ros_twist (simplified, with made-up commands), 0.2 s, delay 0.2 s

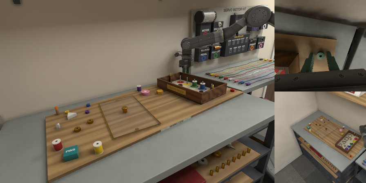R 812 -67 28, 0 0 -100, -50 -87 0, 33. Base. Camera 753 1058 381, 34 -86 -38, -94 -33 -9

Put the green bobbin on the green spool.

twist: {linear: {x: -0.001, y: 0.000, z: 0.000}, angular: {x: 0.00, y: 0.00, z: 0.00}}
gripper: {position: 0.014}
cmd_vel: {linear: {x: 0.000, y: 0.000}, angular: {z: 0.00}}
